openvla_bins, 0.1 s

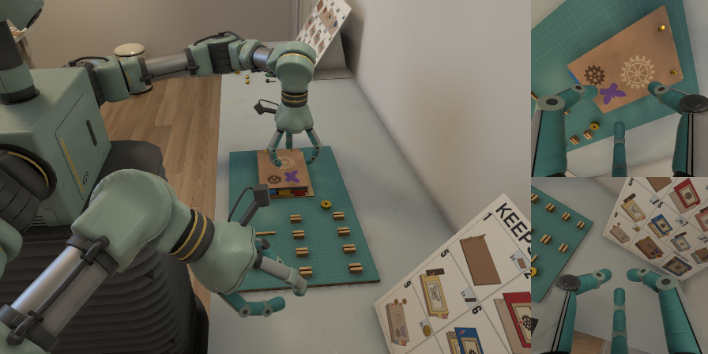R 28 155 522, 72 51 47, 7 62 -78, 27, tips 0 -22 146, 18 10 146, -19 11 146. L 67 -52 940, 1 79 61, -10 -61 79, 76, tips 0 53 147, 37 -21 144, -36 -21 143. Base. Camera 626, -2 -79 -62

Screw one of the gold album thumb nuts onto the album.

128 128 128 128 128 128 48 128 128 128 128 128 128 128 128 128 133 135 124 128 126 126 101 128 126 128 124 130 125 130 130 127 128 128 128
